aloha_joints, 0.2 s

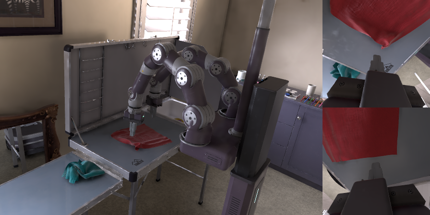R joints -6 40 26 76 0 40 -73, 512 -138 880, -2 0 -100, 98 -18 -2, 0. L joints -8 27 28 98 0 26 -62, 437 136 888, 1 0 -100, -94 -34 -1, 0. Torso joints 713. Base. Camera -389 1166 1580, 51 -78 -37, -81 -58 11
[-0.140, 0.477, 0.488, 1.710, -0.003, 0.451, -1.078, 0.00, -0.112, 0.693, 0.447, 1.319, 0.002, 0.702, -1.281, 0.00, 0.713, 0.000, 0.000, 0.000]

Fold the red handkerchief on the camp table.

[-0.139, 0.456, 0.499, 1.741, 0.001, 0.447, -1.078, 0.00, -0.104, 0.720, 0.434, 1.286, 0.000, 0.706, -1.287, 0.00, 0.713, 0.000, 0.000, 0.000]
